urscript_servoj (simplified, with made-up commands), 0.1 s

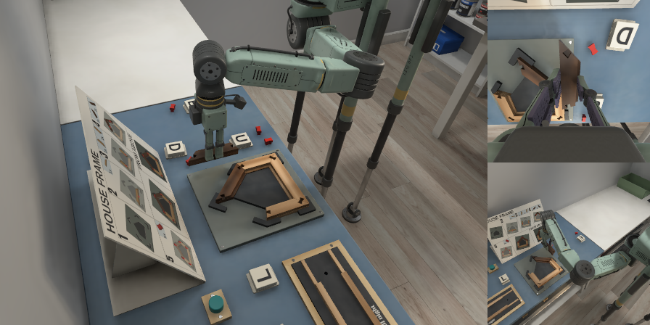R joints -82 99 79 97 -101 -100 -15, 660 272 97, 0 -1 -100, -5 -100 1, 27. Torso joints 592. Base. Camera 895 918 755, -32 -62 -72, -91 42 4
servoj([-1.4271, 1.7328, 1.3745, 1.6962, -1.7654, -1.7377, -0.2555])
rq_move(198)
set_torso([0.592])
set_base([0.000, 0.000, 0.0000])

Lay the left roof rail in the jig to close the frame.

servoj([-1.4561, 1.7473, 1.3908, 1.6408, -1.7611, -1.7323, -0.0036])
rq_move(255)
set_torso([0.590])
